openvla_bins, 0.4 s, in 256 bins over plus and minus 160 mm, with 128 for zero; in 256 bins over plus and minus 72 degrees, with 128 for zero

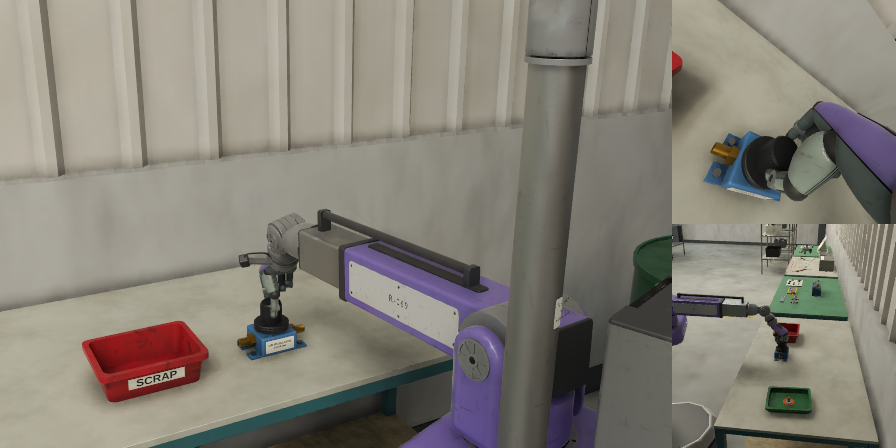R -140 180 1613, 0 96 30, -29 -28 91, 17, tips 16 20 122, 14 73 123, 7 32 74, -8 28 67, -17 30 58. Camera 759, 1 -95 -31

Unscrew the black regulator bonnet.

128 128 127 129 55 104 4 130 129 127 129 125 126 128 129 126 128 128 126 128 128 127
